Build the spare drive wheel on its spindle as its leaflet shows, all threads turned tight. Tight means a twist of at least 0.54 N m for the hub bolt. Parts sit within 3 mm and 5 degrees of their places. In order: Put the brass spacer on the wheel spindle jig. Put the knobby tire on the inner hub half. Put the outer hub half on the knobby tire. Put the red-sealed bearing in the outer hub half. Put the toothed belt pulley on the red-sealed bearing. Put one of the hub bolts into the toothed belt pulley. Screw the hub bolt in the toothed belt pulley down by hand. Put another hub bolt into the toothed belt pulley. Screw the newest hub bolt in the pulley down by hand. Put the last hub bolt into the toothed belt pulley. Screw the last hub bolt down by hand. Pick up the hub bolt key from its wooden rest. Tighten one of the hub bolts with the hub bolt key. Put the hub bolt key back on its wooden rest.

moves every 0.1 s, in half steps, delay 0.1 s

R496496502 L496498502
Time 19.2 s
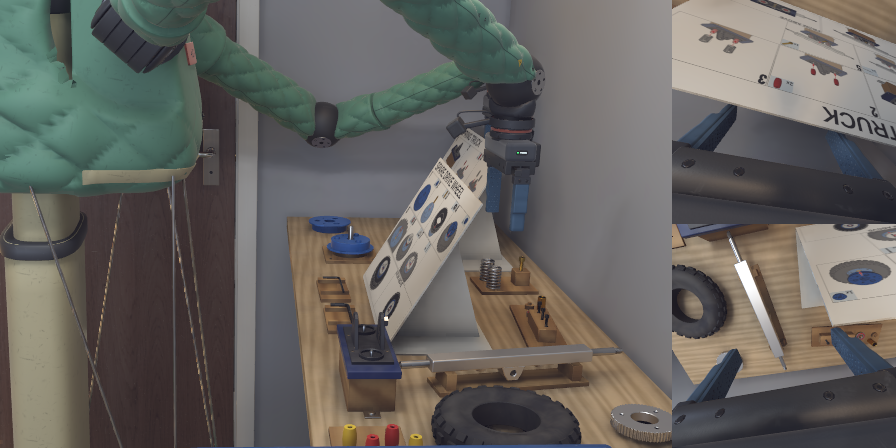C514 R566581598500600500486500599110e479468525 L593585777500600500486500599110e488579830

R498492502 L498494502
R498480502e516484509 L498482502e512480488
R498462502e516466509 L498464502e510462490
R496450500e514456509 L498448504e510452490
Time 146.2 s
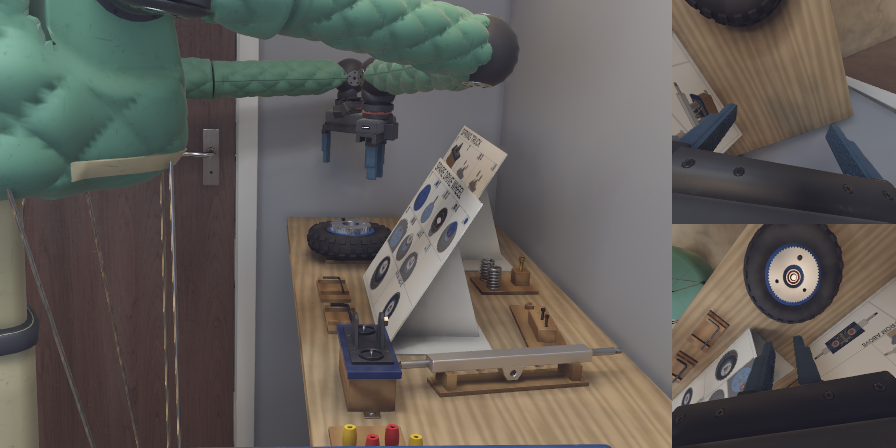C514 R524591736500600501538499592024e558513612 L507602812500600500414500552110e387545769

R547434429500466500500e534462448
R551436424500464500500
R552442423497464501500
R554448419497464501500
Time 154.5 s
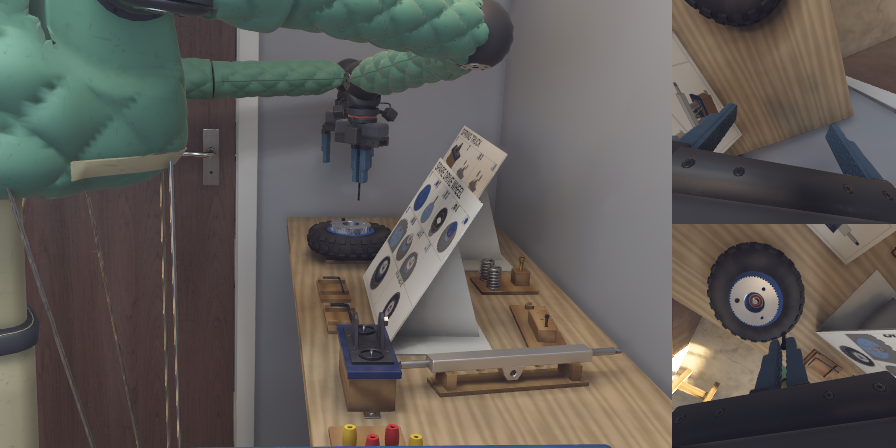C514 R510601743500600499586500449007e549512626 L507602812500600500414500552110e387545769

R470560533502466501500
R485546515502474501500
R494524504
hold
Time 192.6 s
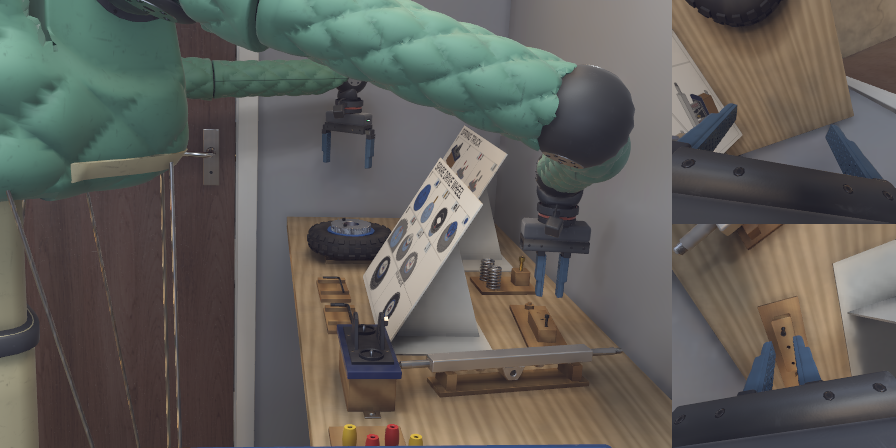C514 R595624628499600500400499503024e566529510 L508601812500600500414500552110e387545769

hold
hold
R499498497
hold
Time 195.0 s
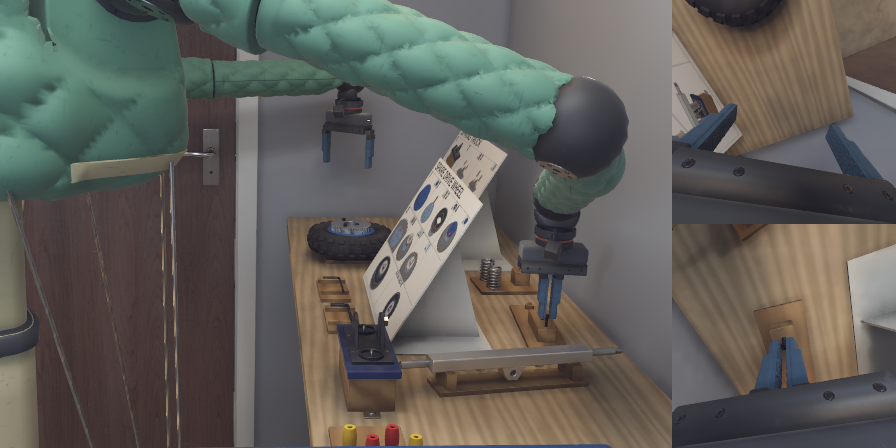C514 R595632629500600500400500503007e566531512 L508602812500600500414500552110e387545769

R498446499
R498418499
R496404500500498500500e512464503
R490398513500490500500
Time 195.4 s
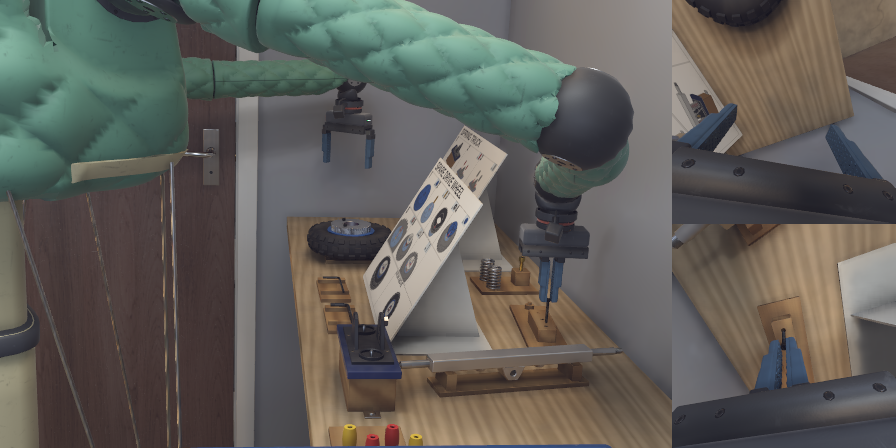C514 R594619629500600500400500503007e567525509 L508602812500600500414500552110e387545769

R480402530499480502500
R469412550499468502500
R463422562500462500500
R458424569500458500500e522478569
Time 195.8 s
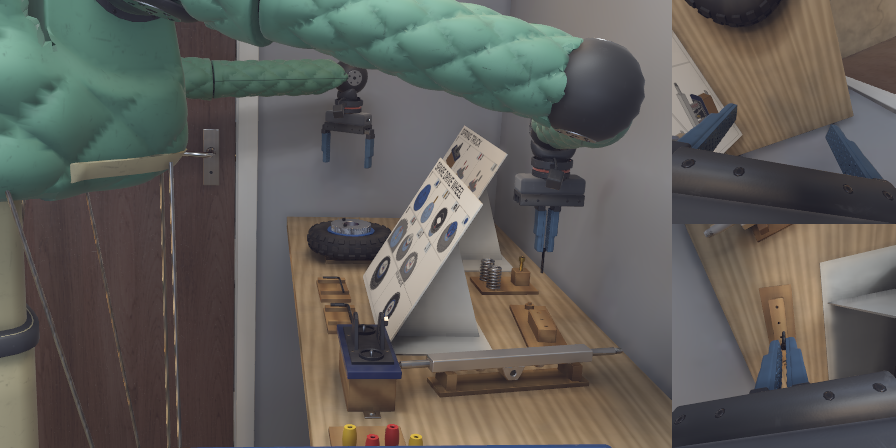C514 R589599637500600500401500484007e570519515 L508601812500600500414500552110e387545769

R458428564500458500500
R456424568500456500500
R458428564500458500500
R458430564500458500500
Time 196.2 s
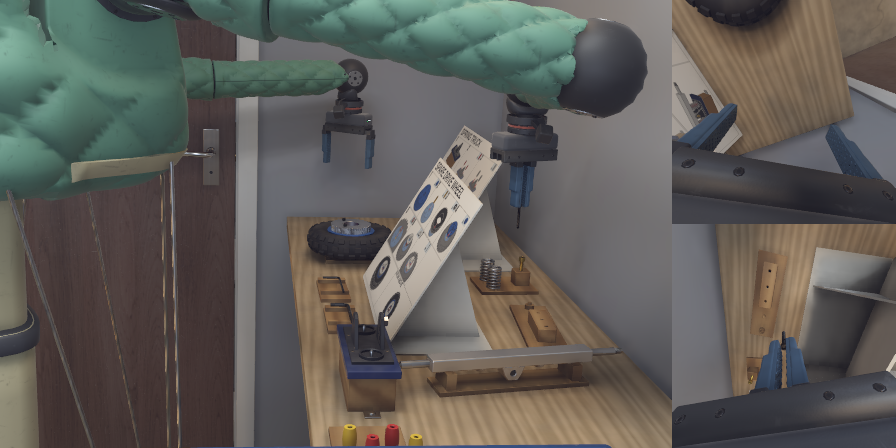C514 R580583652500600500411500454007e574513527 L508602812500600500414500552110e387545769

R456428568500458500500e514472581
R456432568500458500500
R455432572500456500500
R456440570499458502500
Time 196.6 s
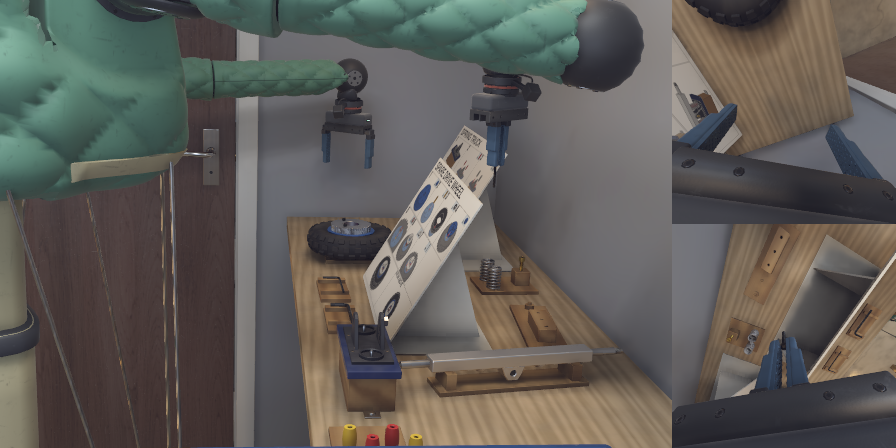C514 R571568668500600500432500427007e576507543 L508602812500600500414500552110e387545769

R454442574500456500500
R450450578502454501500e498480598
R446462581502456501500
R447480584500456500500
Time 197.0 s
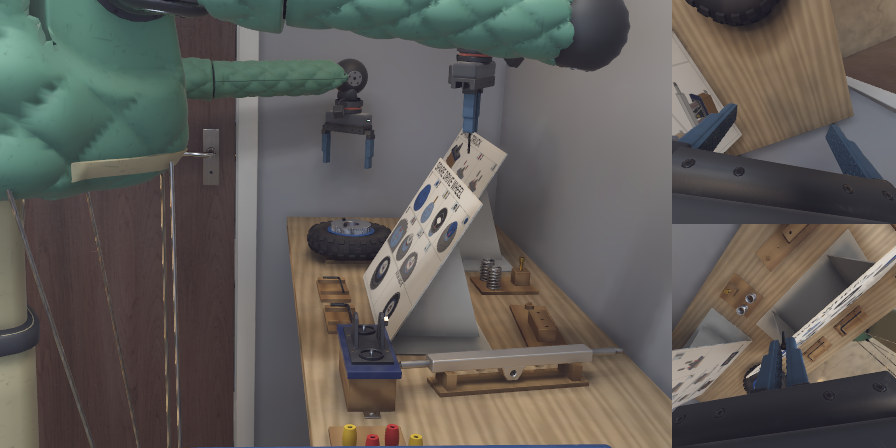C514 R560557686500600500460499408007e576502562 L508602812500600500414500552110e387545769

R445504583500456500500
R447522584503456499500
R451538579503456499500e475520596
R451548575502456501500e471524594
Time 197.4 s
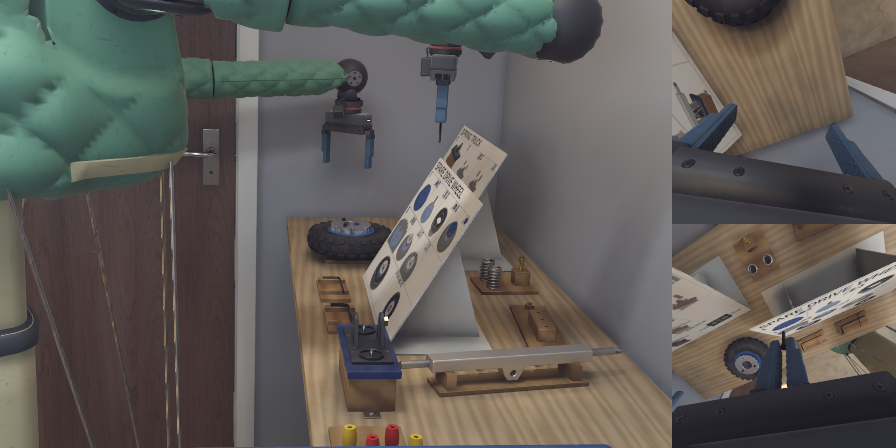C514 R548559705500600499493499400007e572504582 L507602813500600500414500552110e387545769

R453554571502456501500e466530595
R454560569501456498500
R457560566503458499500
R457564566502456501500
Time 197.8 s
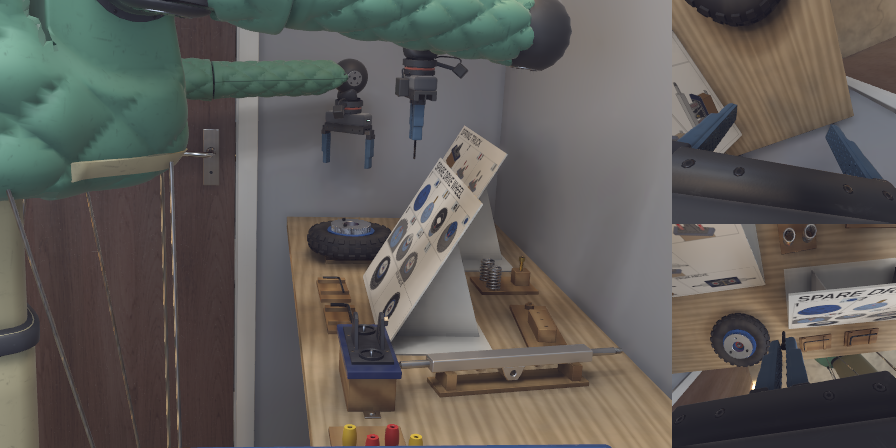C514 R538572721500600499526499404007e565510599 L508602812500600500414500552110e387545769

R457570566500456500500
R458568564503458499500
R458568564503458499500e444538582
R461568563503458499500e440532585
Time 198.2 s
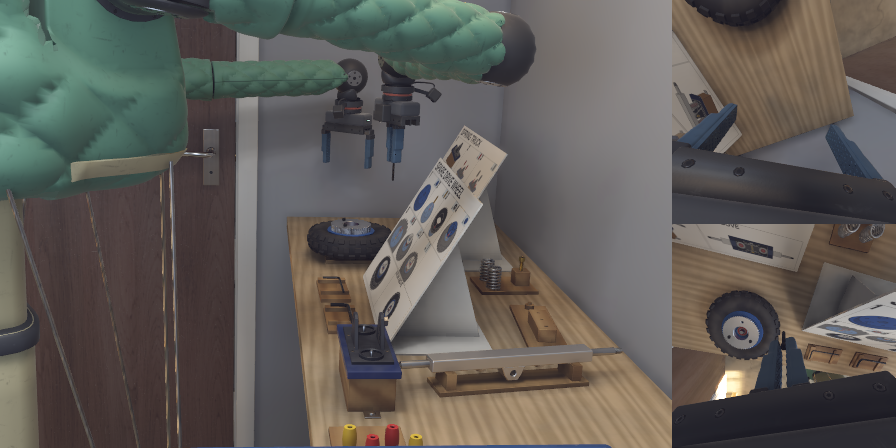C514 R529588737499600499557500418007e555517615 L507602813500600500414500552110e387545769

R458568564503458499500
R460568561503458499500
R465566554501460498500
R477558538500468500500
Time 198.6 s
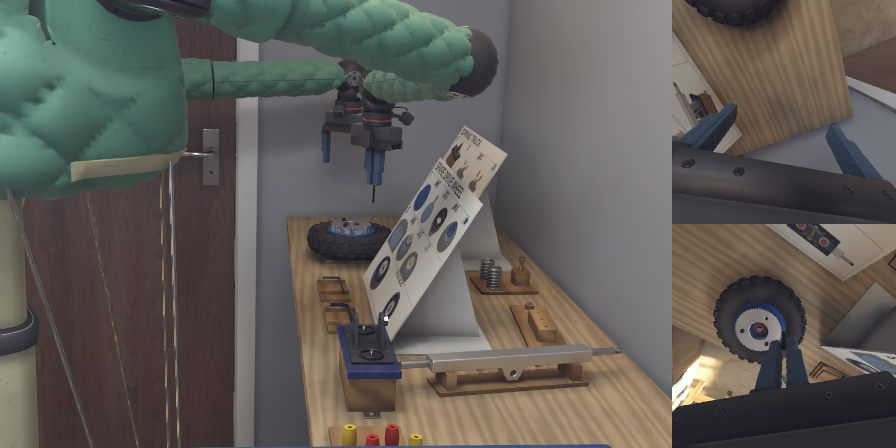C514 R520604751500600499580500440007e543524630 L507602812500600500414500552110e387545769

R487546518502476501500
R497522503503486499500
R500504496
hold
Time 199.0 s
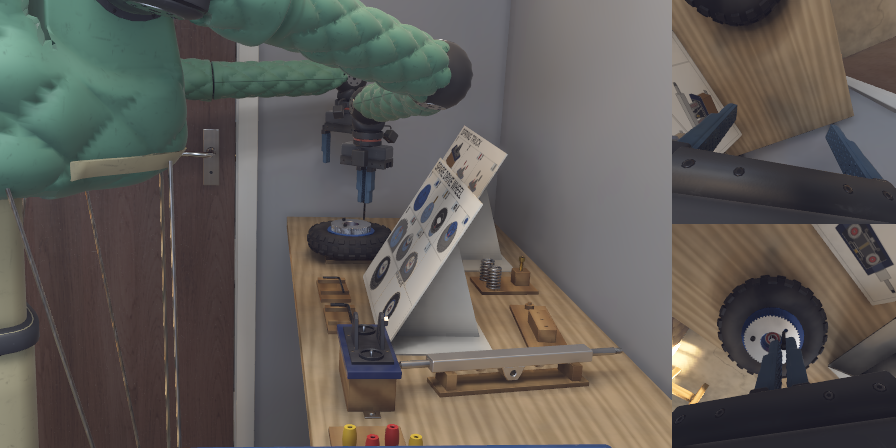C514 R517612756500600500588500453007e539527633 L508602812500600500415500552110e387545769

hold
hold
hold
hold
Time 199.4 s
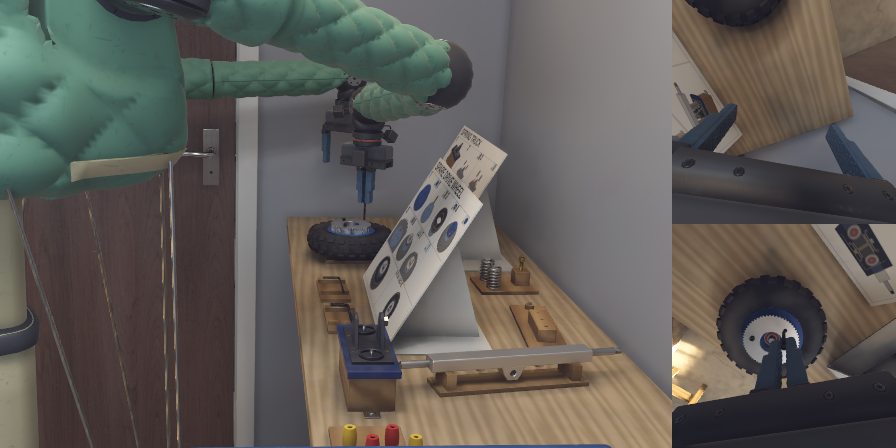C514 R517612756500600500588500453007e539527633 L507602812500600500414500552110e387545769

hold
hold
R501500494
R501504492
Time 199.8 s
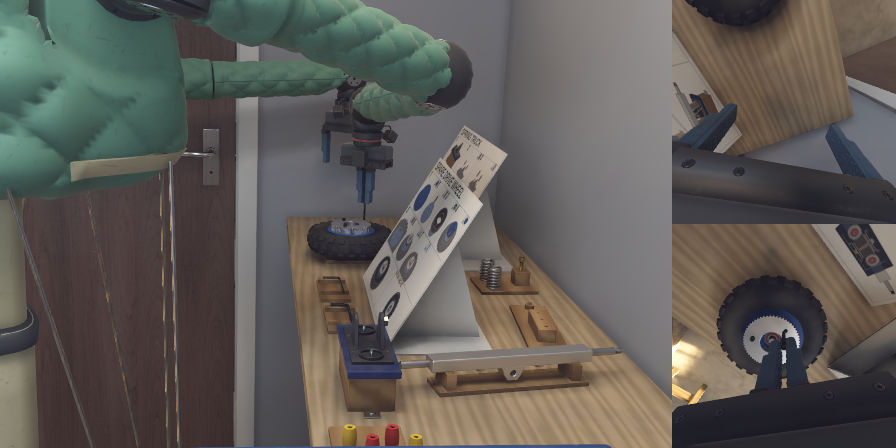C514 R517612756500600500588500453007e539528633 L507602812500600500414500552110e387545769

R501506494
R500506496
R499504497
R499504497
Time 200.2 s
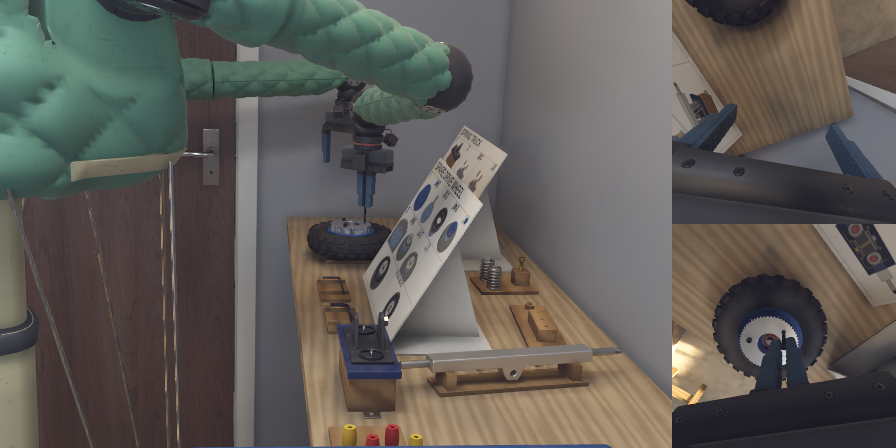C514 R517615755500600500588500453007e539529632 L508602812500600500414500552110e387545769

hold
R499498497
hold
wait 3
R499510497
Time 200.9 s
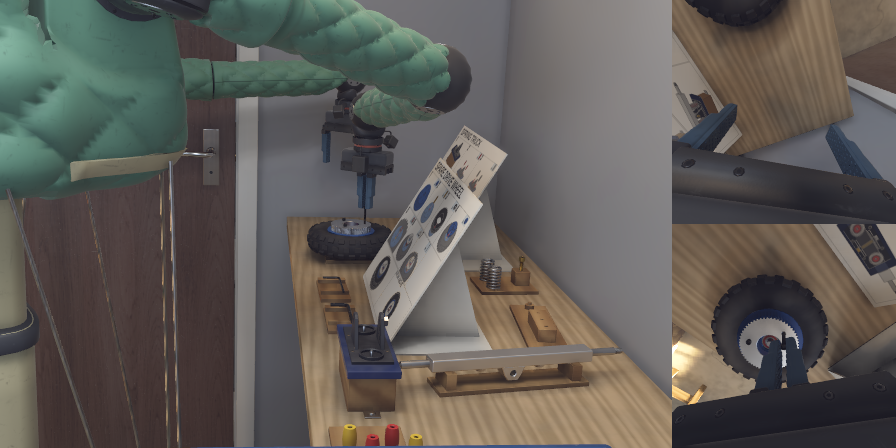C514 R517615755500600500588500453007e539529632 L507602812500600500414500552110e387545769

R499522497e473518521
R500528496e473518521
R500526496
R497520497
